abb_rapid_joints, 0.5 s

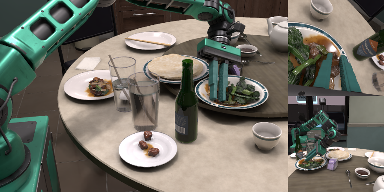R joints -50 64 -46 64 -26 91 -64, 853 139 64, -22 -73 -65, -92 -8 39, 18. Camera 541 -751 589, 9 87 -49, 99 -13 -4
MoveAbsJ [-50.3,63.7,-46.2,64.5,-26.2,91.3,-63.8], vmax, fine, tool0;
g_MoveTo 18.1;

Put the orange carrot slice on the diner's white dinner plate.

MoveAbsJ [-50.5,62.7,-47.5,65.1,-27.0,91.5,-64.3], vmax, fine, tool0;
g_MoveTo 16.8;
